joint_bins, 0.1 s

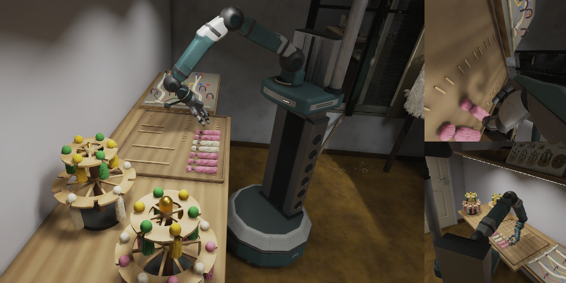R joints 18 55 88 82 110, 441 -95 60, -23 67 -70, -82 -53 -23, 21, tips 15 22 125, 15 71 125, 6 44 74. Torso joints 708. Base. Camera 1049 901 658, -47 -72 -51, -85 52 6

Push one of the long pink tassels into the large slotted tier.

125 130 130 124 128 53 128 128 128 128 128 128 128 128 128 128 128 128 128
